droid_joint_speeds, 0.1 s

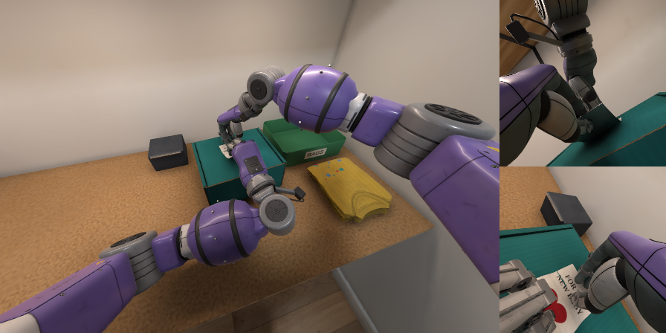R joints 114 17 -82 72 84 -56 -3, 617 58 130, 0 0 -100, 54 84 0, 13, tips 15 33 124, 21 60 125, 4 61 125, -13 62 122. L joints 69 10 -72 106 -59 -104 72, 549 28 148, 76 37 -53, -48 -23 -85, 0, tips 16 -40 123, 21 -51 125, 4 -52 125, -12 -50 121. Torso joints 364. Base. Head 0 46. Camera 186 0 464, 70 0 -72, 0 -100 0

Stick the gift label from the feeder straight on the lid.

[0.00, 0.00, 0.00, 0.00, 0.00, 0.00, 0.00, 0.86, 0.000, 0.000, 0.000, 0.000, 0.000, 0.000, 0.000, 0.000, 0.000, 0.000, 0.000, 0.000, 0.00, 0.00, 0.00, 0.00, 0.00, 0.00, 0.00, 1.00, -0.008, 0.021, 0.010, 0.002, -0.016, 0.010, 0.000, 0.000, 0.000, 0.000, 0.000, 0.000, 0.000, 0.000, 0.000, 0.00, 0.00, 0.00]
